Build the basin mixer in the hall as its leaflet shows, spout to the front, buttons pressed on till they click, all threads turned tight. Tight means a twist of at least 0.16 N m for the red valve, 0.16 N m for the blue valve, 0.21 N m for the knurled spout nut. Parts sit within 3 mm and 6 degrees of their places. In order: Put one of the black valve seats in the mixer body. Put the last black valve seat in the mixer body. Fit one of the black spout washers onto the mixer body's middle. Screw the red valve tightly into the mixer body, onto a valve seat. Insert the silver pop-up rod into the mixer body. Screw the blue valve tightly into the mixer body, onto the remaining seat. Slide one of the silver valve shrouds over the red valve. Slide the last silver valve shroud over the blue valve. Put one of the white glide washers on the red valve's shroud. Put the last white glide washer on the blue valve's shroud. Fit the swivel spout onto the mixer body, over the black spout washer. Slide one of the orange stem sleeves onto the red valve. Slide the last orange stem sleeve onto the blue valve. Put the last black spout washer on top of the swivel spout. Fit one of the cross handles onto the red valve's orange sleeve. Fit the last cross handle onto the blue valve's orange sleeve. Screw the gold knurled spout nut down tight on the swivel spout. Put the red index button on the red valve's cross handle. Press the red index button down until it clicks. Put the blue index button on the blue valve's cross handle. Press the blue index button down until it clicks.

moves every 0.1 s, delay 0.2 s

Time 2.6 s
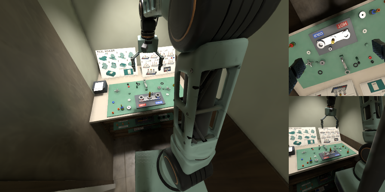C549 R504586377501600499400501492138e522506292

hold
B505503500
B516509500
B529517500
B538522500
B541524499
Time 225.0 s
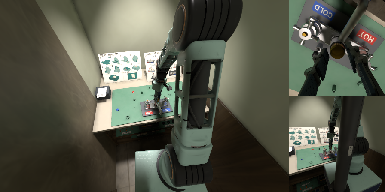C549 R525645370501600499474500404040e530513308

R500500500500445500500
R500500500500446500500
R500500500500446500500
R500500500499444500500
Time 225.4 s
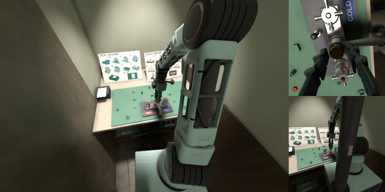C549 R525645370501600500553499415040e536514309

R500500500499447500500
R500501500500457500500
R500500500500469500500
R500500500500484500500
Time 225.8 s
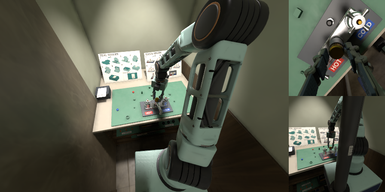C549 R525645370501600499595499470040e542515309

R500500500500494500500
hold
R500500500500501500480
hold
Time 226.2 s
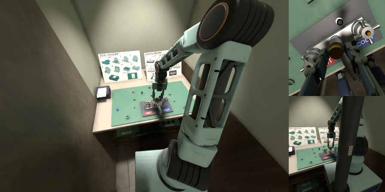C549 R525645370501600499600499492040e544515309

hold
hold
R502500500500500500500
hold
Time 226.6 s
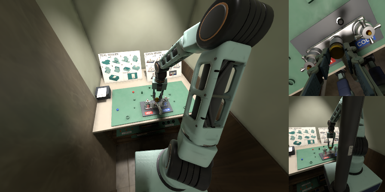C549 R525646370501600499600499491030e544515310

hold
hold
R502500500500510500500
R502500500500522500500
R501500500500535500500
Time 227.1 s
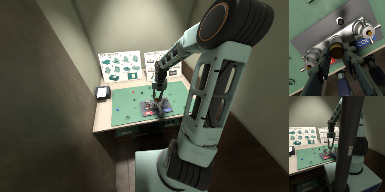C549 R525646370501600499599499490030e543515310

R501500500500545500500e485497498
R501500500501549500500
R501500500501549500500
R501500500500549500500
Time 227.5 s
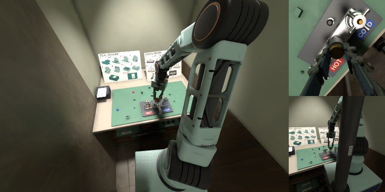C549 R525646370501600499579499438030e538514309

R501500500500550500500
R501500500500549500500
R501500500500548500500
R501500500500548499500
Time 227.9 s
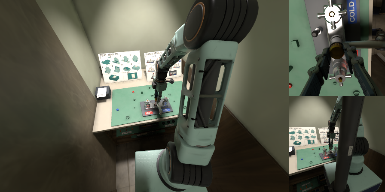C549 R525646370500600499516499401030e533513309

R500500501500550499500
R500500501500549500500
R500500501501549500500
R500500501501548500500
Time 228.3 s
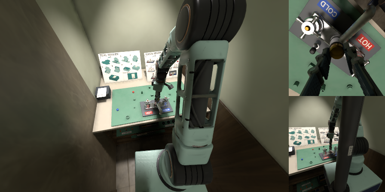C549 R525646370501600499438500421030e527513308

R500500501500548500500
R500500501500540500500e485501499
R500499501500531499500
R500499501500527499500
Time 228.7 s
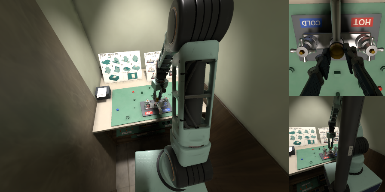C549 R525646370500600499404500472030e522514308

R500499501501526500500
R500499501501527500500
R500500501500526500500
R500500500500520499500
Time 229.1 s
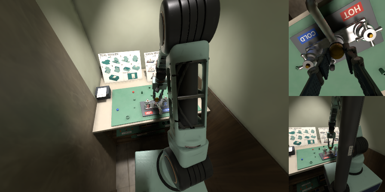C549 R525646370500600500401500512031e519514308

R500500499500513500500
R500500499500510500500
R500500500500510500500
R500500500500510500500
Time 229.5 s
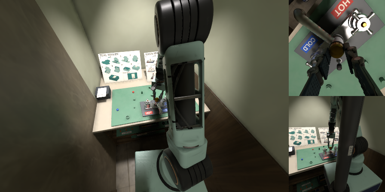C549 R525646370501600500408501539031e517514308

R500500500500509500500
hold
hold
R499500500500508500500
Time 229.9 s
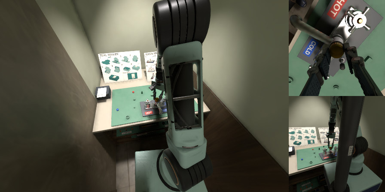C549 R526646370501600500413501549031e516514308

R499500500500515500500
R499500500500518500500
R500500500500518500500
R499500500500519500500
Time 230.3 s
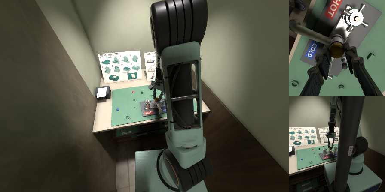C549 R525646370501600500421501561030e514515308

R499500500500517500500
R499500500500511500500
hold
hold
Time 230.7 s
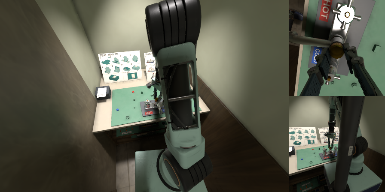C549 R525646370501600499437501578030e512515308

R500500501500501501511
hold
R500500500500501500500
hold
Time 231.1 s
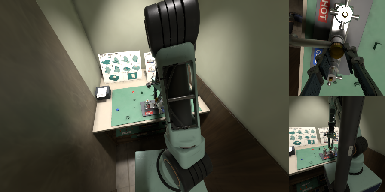C549 R525646370501600499439501579042e513515308

R500498500500500500489
R501488500
R499476501500498500500
R492468505500493500500
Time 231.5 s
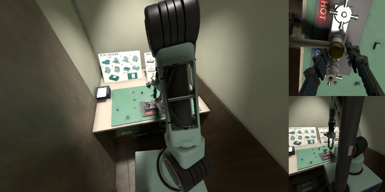C549 R526644370501600499439501579035e513514306

R484467513500488500500
R475477521500484500500
R468490527500482500500
R465502529499481499500
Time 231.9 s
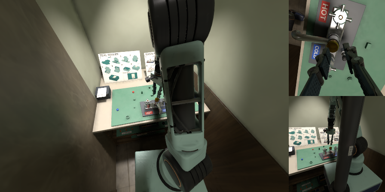C549 R521632374501600500429500571031e513512303

R466508529500481500500
R469512527500482501500
R471513525501482501500
R470516525501481500500
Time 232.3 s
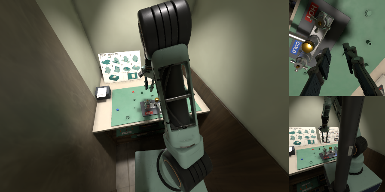C549 R505633388501600499411502545031e508520312

R470517525501481500500
R472518524500482500500
R472520524500482501500
R471522525501482501500
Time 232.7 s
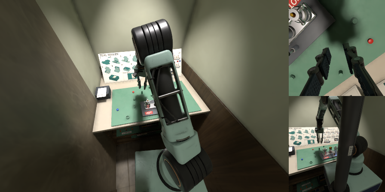C549 R493640398502600499402502521031e503530322

R470525526501482501500
R471528525501483500500
R473530523501484500500
R479527517501489501500
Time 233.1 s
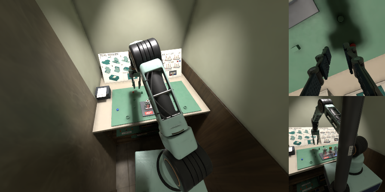C549 R480650408501600499400501494031e499546332

R489520510501495501500
R496510504501498501500
hold
R500500500
